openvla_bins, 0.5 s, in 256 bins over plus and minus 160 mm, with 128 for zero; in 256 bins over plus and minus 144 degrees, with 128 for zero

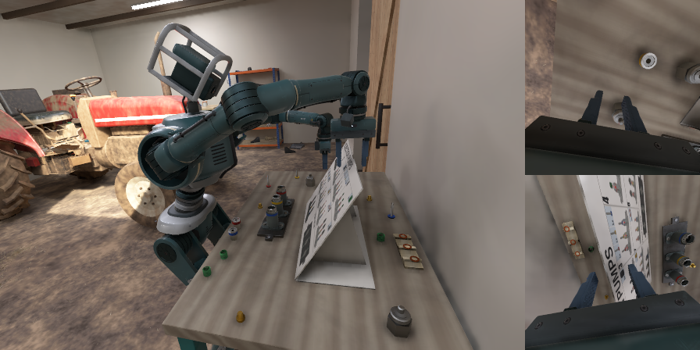R 251 -37 719, 10 93 36, -97 1 25, 55. L 294 -47 1200, 9 93 35, -18 36 -92, 35. Base. Camera 495, -9 -93 -35

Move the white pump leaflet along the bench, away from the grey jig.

128 130 129 128 128 128 60 128 128 128 128 128 128 81 128 128 128
